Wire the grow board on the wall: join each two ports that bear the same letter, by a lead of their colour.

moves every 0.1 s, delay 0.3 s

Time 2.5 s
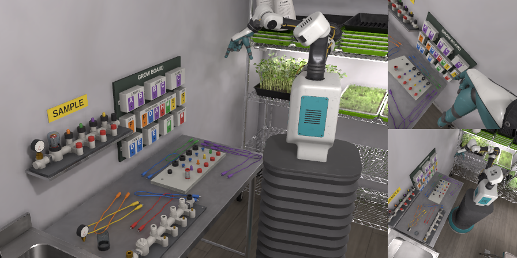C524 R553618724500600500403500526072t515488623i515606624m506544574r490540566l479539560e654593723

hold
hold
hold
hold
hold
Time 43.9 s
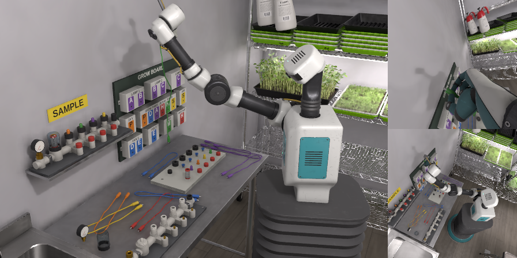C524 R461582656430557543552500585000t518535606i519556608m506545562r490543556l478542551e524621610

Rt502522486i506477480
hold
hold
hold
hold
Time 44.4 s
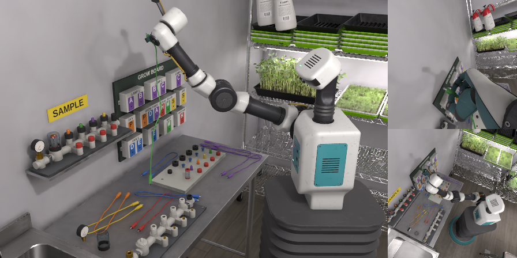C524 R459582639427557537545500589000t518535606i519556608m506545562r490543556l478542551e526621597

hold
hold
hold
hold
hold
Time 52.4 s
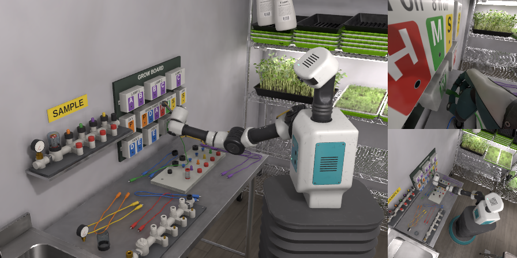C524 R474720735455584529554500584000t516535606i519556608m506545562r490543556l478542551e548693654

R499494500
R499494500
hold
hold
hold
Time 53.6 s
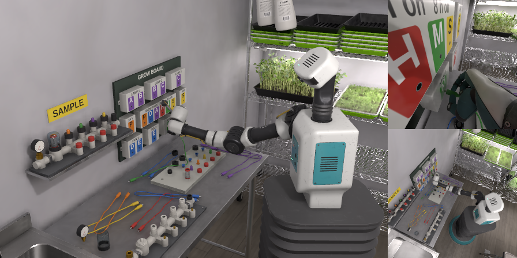C524 R474719735455584529554500584000t515535606i519556608m506545562r490543556l478542551e548692654

hold
hold
hold
hold
R499491500501501501500
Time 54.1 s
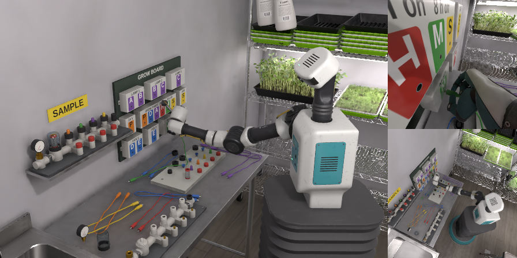C524 R474719735455584529554500584000t515535606i519556608m506545562r490543556l478542551e547692654

R499490499501502501500t507522487
hold
hold
R496492502
R493492503
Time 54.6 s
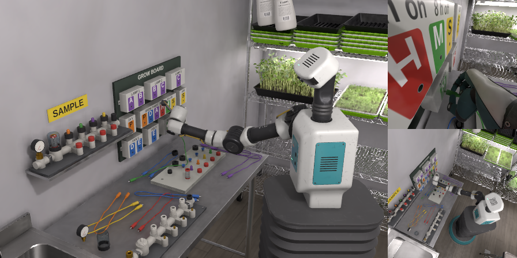C524 R474719735456584530556499583001t516535607i518556608m506545562r490543556l478542551e547692653

R493494503500500501500
R493495503t506525483i506477483
R493496503501498503500
R493496503502497503500
R494496503501498501500
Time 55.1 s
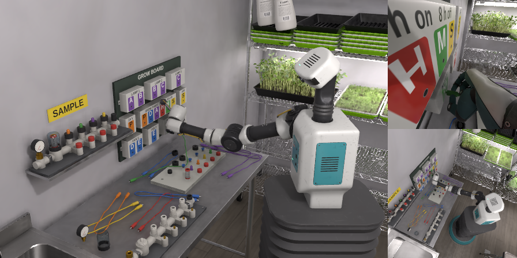C524 R473718736456584530556500583001t514535606i519556608m506545562r490543556l478542551e545689653

R494495503499500498500
R494495501499503498500
R495495500500504500500
R495495500501503503500
R496496500502501504500
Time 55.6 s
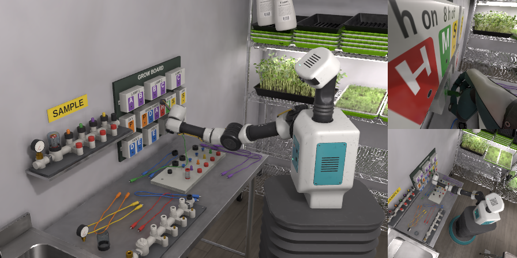C524 R472718736456585529555500584000t512536606i518557609m506545562r490543556l478542551e544688653

R496495501501499502500i506476481
R497495501500497499500
R499495500
R501495499
R501495498
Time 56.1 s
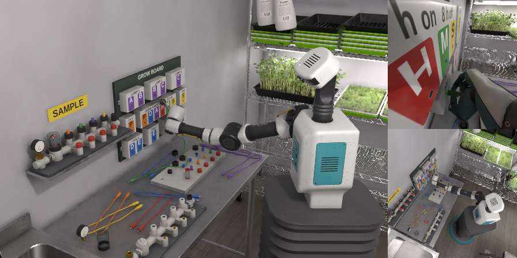C524 R471718736455583532557500582000t512536606i518557609m506545562r490543556l478542551e543687652

hold
hold
R501496498t506519488i505481486
R501498499t502507496i502493496
Rt500499500i500501500
Rt500497500i500503500
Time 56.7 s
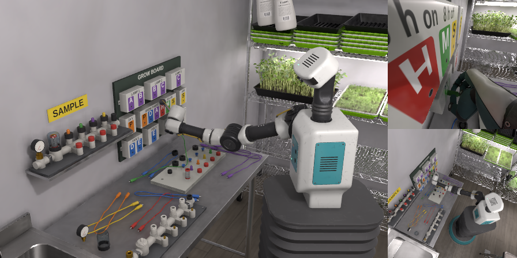C524 R471718736455584531556499583000t513536606i518557609m506545562r490543556l478542551e544689653

R503495497t500495501i499505500
R507492495t502492501i499508499m500499505r500498504l500498504
R512487493t503496500i499506499m500498507r500499504l500499503
R515483492t503500499i499502499m500499509r500498507l501498506
R517481491m500500506r500499504l501499504
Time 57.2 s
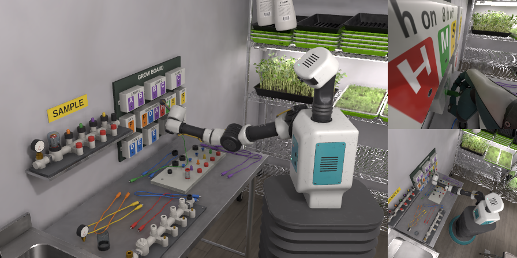C524 R472718736455584531556500583005t513533606i518560609m506545562r490543556l478542551e545689653

R516482490t501501500i500499500m500500504r500500503l500500503
R513485491t501500500i500499500m500500502r500500502l500500502
R509489494m500500502r500500502
R505494496
Rr500500502l501500501
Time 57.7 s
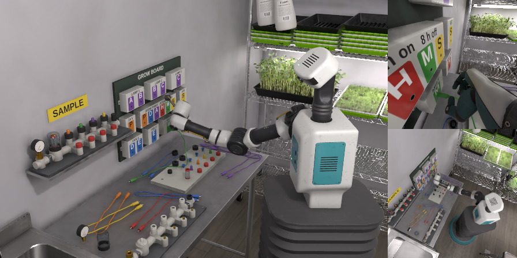C524 R478711732455584531556499583009t517530606i517565608m506543572r490541563l478539557e553696657

hold
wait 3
R501497500
hold
hold
R501497499
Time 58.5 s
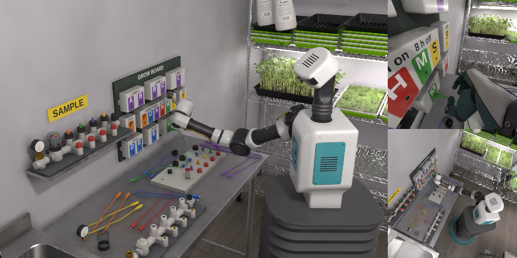C524 R481708731455584531556499583009t517530606i517564608m506543574r490541566l479539560e555697658

hold
R502497499t500497501i500503500
R506493499
R510488498499501501500t500497500
R518478494
R524471488
R522472475500495500500
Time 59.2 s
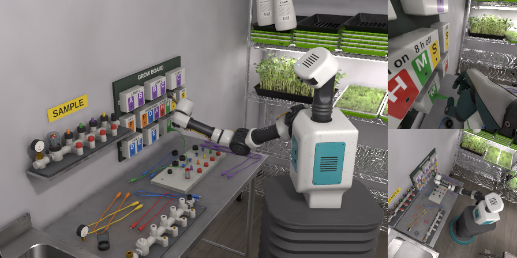C524 R481707731455584531556499583012t517527607i518567608m506543574r490541566l479539560e555696658

R513480461498489498500
R495497453497482496500
R479513452497477495500
R470524452497475496500
R468525454498476497500
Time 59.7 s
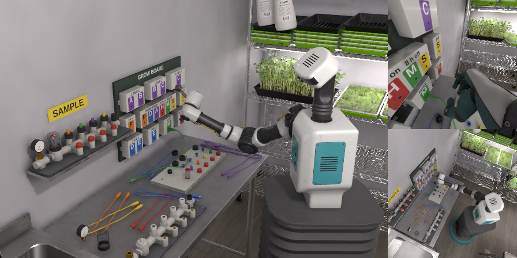C524 R490696722453584527551501586014t517526606i517567608m506543574r490541566l479539560e565698665

R468524453499476498500
R468523453499477499500
R468523453499477501500
R468522454500478501500
R467523454501479502500
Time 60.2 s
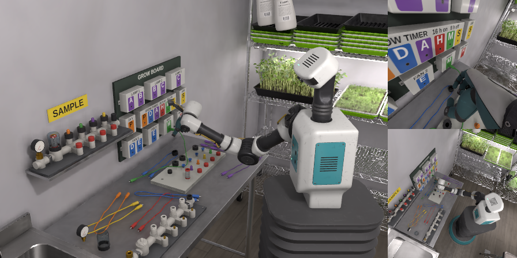C524 R476708696453588503511502599014t517526606i517567608m506543574r490541566l479539560e563708653

R466524456501481503500
R465530464501484503500
R465535475501488502500
R470538489501493502500
R478535500
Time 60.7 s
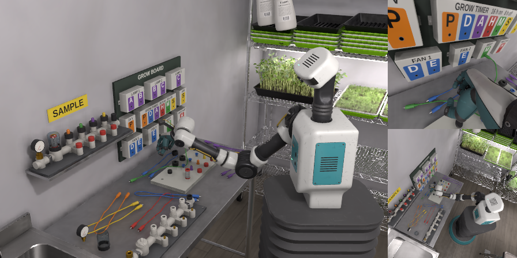C524 R458721672454587485473502596014t517526606i517567608m506543574r490541566l479539560e558714637

R487527505
R493516504
R498506501500500500500
hold
hold
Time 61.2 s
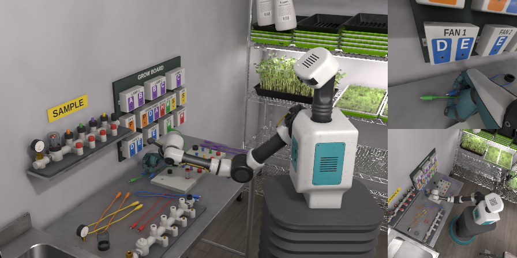C524 R444739666454587481461500592014t517526606i517567608m506543574r490541566l479539560e552713629

hold
R501499500
R500499499
R497498495
R493499491500501500500
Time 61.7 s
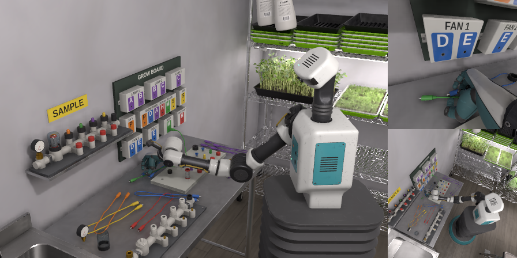C524 R443741667454587480461500592014t517526606i517567608m506543574r490541566l479539560e552713629

R486500484
R481502479500502500500
R479505476
R482508479
R489509487501501501500
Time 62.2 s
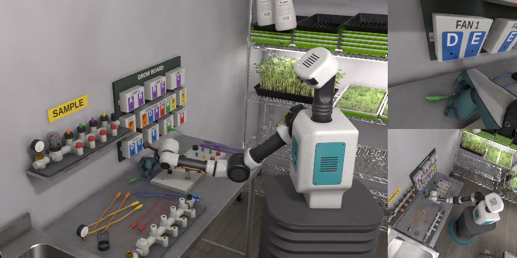C524 R439742662454587481462500592014t517526606i517567608m506543574r490541566l479539560e549711626

R497509494r500499500
R501505499
hold
hold
hold
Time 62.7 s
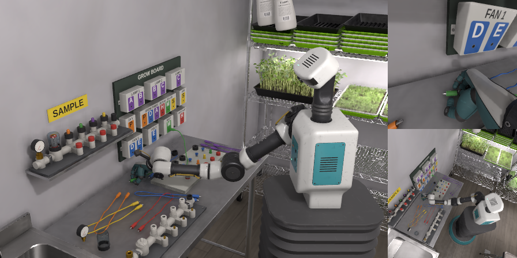C524 R432747655453587482464499593014t517526606i518567608m506543574r490540566l479539560e542706619

Rt500505500i500495500
hold
Ri501495500
Ri501495500
Rt500502500i501495500
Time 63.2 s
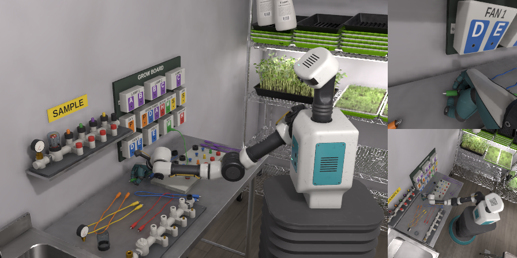C524 R432747655453586482464499593011t518528606i518565608m506543574r490540566l479539560e542706619

Ri500495500
R502500499t500503500i500499500
Rt500503499i501496498m500500499r500501499
Rt500508496i501491495m500500497r500500497l500500498
Rt501512494i502487493
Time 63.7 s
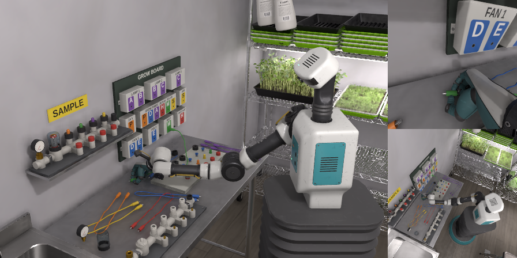C524 R432747655453586482464499593005t518531606i518559608m506543574r490540566l479539560e542706619

R501499499m500500497r500500497l501500497
R501495499m500500497r500500497
R501490499m500500497r500500497l501500498
R501485499t500508497i501492497m500500497r500500497l500500498
R503483498t500504498i501495498m500500497r500500497l500500498
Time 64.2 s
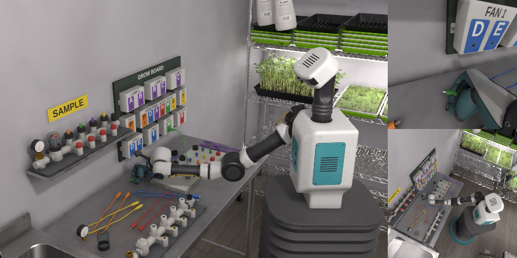C524 R432747655453587482464499593001t518534606i519556607m506543571r490540562l479539557e542706619

R511477494i501495498m500500497l500500498
R519473489m500500497r499501498l500501498
R523471486l500501498
R522473487t499506497i501493497m500501498
R517480490t500507497i502492496r500501499l500501499
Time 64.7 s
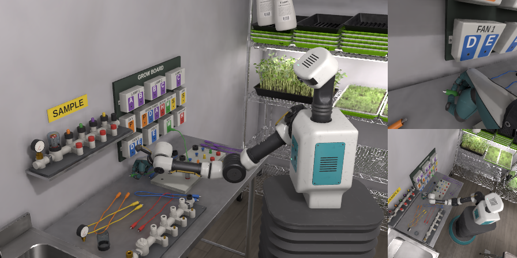C524 R435739654453586482464499593001t519534606i519557608m506543566r491540559l479539553e543707619

R511487494t500508496i502491495m500501499l500501499
R505493497t500507497i501492496m500501499r500501499
Rt500505498i500494497r500501499l500501499
Rr500501499
Rr500502499
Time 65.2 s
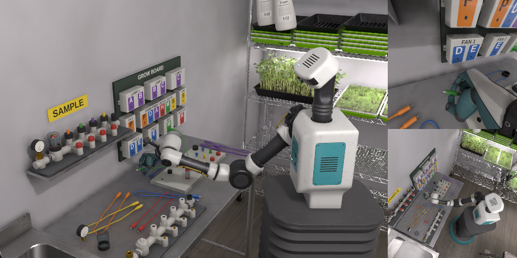C524 R443729649453586482464499593002t518534606i519557608m506544563r490541557l478541552e550714617

R502497499t500506496i501493496
R503494500500501500500t500510494i502490494m500500501r500501501l501500501
R504490502500502501500t501511494i503489494
R507481505501504503500t501512494i503488493r499500500
R511474508501507504500l500500499
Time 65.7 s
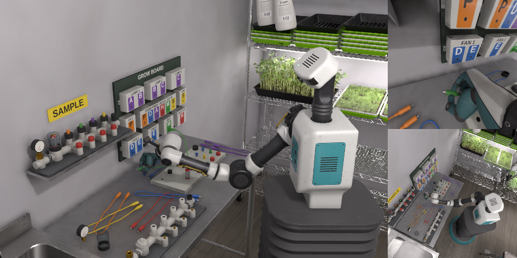C524 R443729649453586482464500593002t518534606i518557608m506545562r490543556l478542551e550714617

R517464510501510506500m500500499
R521456512501511507500
R523448513502512508500
R521442514502511508500t502514492i503487492
R518438513502510507500t502517491i504484491
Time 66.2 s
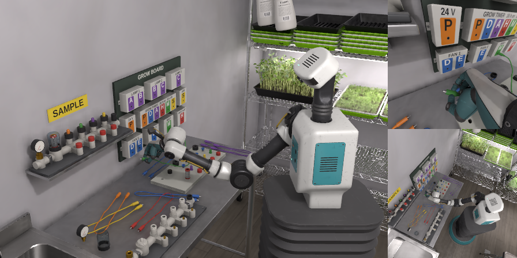C524 R448716654445583489475496597002t518534606i519556608m506545563r489543556l478542551e551714618

R516437512502509507500t502519489i504482489
R516436511502507506500t502521488i505481487
R516435511502506505500t501517490i503484489r500500499
R517435511502505504500t501513494i503488493m500500499r500501499
R518436510501505504500t500511495i502489494
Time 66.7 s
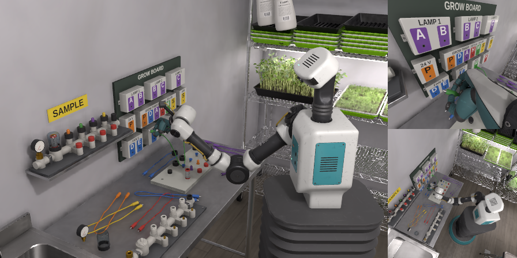C524 R457686662434575503494491599001t519534606i519556608m506545562r489543556l478542551e547710621

R519437511501505505500t501511494
R521438513501505505500m500500501
R524441519501505505500
R526445525501505505500
R525452535501506505500
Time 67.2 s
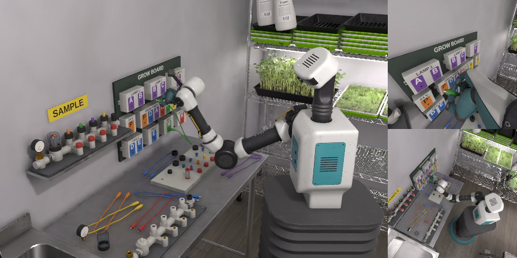C524 R466653668428569511504489599002t519534606i519556608m506545562r490544555l478542550e536696626

R523461544501507505500
R519473553501508506500
R515483558501508507500
R512492560502508507500
R511497561502509509500t501514493i502486491
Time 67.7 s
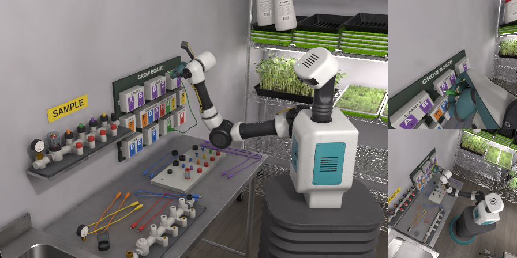C524 R477629687424562520516489598002t519534606i520556608m506545563r490544555l478542550e532679641

R511501561501511511500t501517491i502484489
R512505561501511513500t502519489i504482487
R512510559502510514500t502521487i504481485
R512516558502510515500t503523486i505479484
R510527550502509514500t502524484i505478483
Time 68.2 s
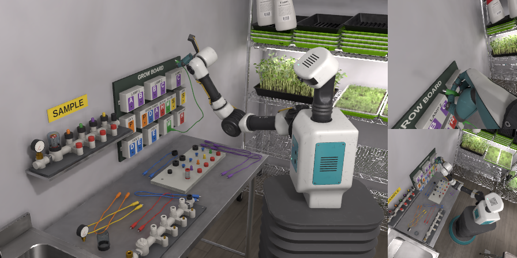C524 R483627721420549534534491594001t519534606i519556608m506545563r490544555l478542550e547676664

R507537539502507512500
R503549526502505509500t502522486i505480485
R501558515502503506500t502518490i504483488m500500499
R501563505501501502500t501513493i503486492m500501498r500500499l500501499
R503563499499501499500t501510495i503489494
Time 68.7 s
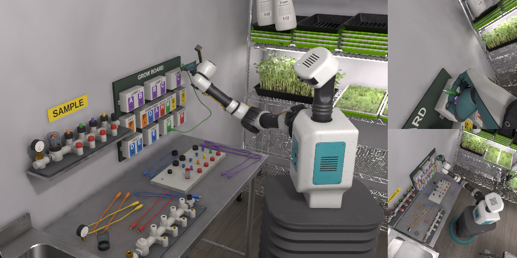C524 R487640748417529547549498587000t519535606i519556608m506545563r490544555l478542550e569679679

R506563495497503496500m500500501
R507559493495505492500m500499501r500500501l501499501
R501547486491506487500
R493532478488506482500t501513493i503488492
R485518471486505481500
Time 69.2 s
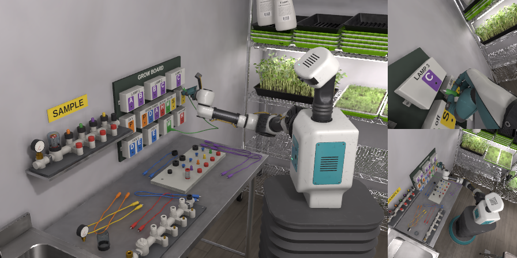C524 R488674750419530551553499585002t519534606i519556608m506546562r490544555l478543550e585687681

R481510470485503482500t501515492i503485491m500500501
R482505474487501484500i503486491
R485503480489501486500t500511494i502489493
R490502486491501488500
R492500489493501490500
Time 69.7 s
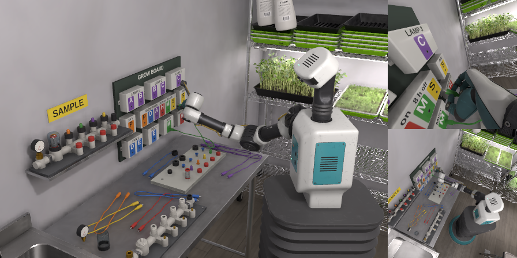C524 R483689738437563546559500581001t519534606i519556608m506545562r490543556l478542551e567696667

R495499492496501493500i497489493
R497498493497500496500
R499498496t504511495
hold
hold
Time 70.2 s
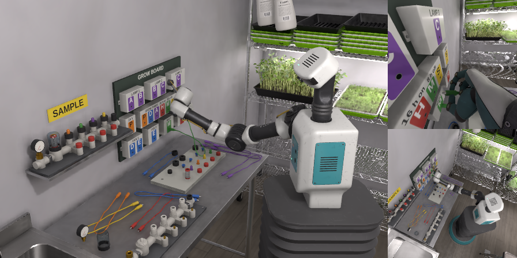C524 R479691731451578538560500580001t517534606i520556608m506545563r490543556l478542551e550691658

hold
hold
R500498499500500499500
R498500501499499498500
R496501502498497498500
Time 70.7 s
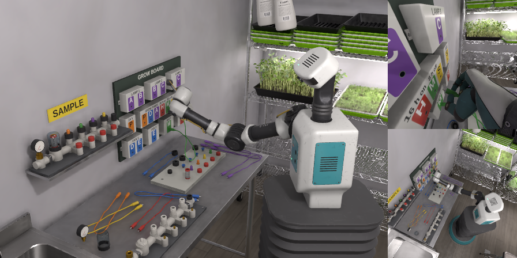C524 R478691731451579536560500580002t520534606i519556608m506545563r490543556l478542551e549691657

R494502503498497498500
R494502504499497497500
R493501504499498498500t499512494i502489493
R494499503499499499500
R496497502
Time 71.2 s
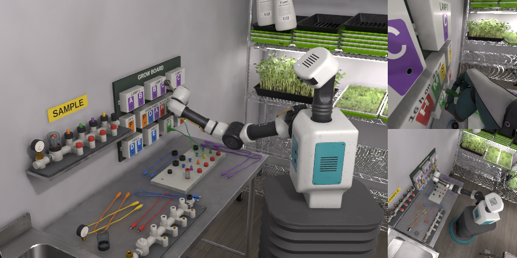C524 R476693732453582533557500582002t520534606i519556608m506545563r490543556l478542551e547688657

R498497500
R500496499t503511494i496489492
R501495498
R501495498
R500495499t504513494
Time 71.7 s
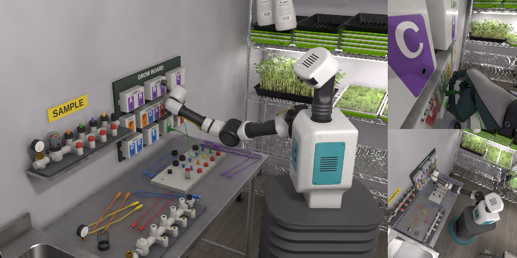C524 R473693734454583531556500583000t516534606i525555608m506545563r490543556l478542551e544684655

R500496499t504515492i503486491
R500495498t503518490i503484489
Rt503520488i504482488
R500495498t503522487i505480486
R500496499t503524485i505478484
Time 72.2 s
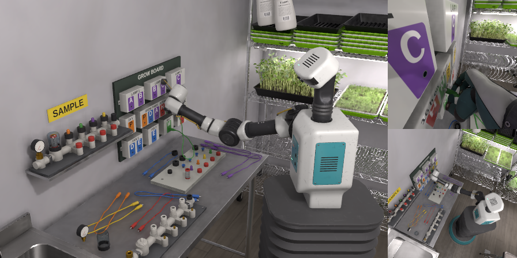C524 R473692734454583532556500583001t519534606i519556607m506545563r490543556l478542551e543684655

R500495499
R500496500
R499497500
R498499500
hold
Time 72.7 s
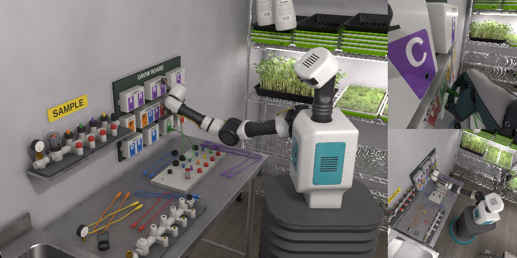C524 R473691733453583532556500583000t520535606i519556607m506545563r490543556l478542551e543683655

hold
hold
hold
R502499498
R505500496
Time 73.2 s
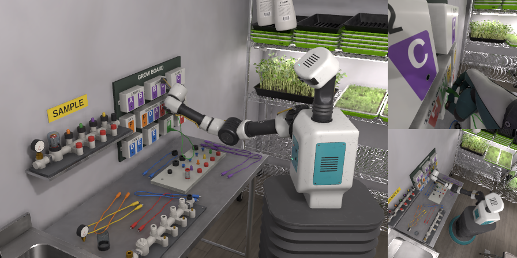C524 R473691734453583532556500583000t520535605i519556607m506545563r490543556l478542551e542682655

R507502495
R509501495t501521488i505479485
Rt501517491i504482488m500500499r500500499
Rt500513494i503486492m500501498r500501498l500501499
Rt500510495i503489493r500500499
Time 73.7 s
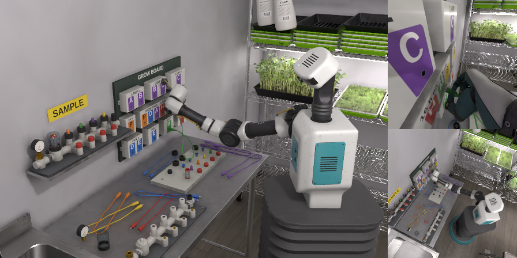C524 R474692733453583531556500583000t520535606i519556608m506545563r490543556l478542551e544685655

Rm500500499
Rm500499501r500500501l500499501
hold
hold
R502500499
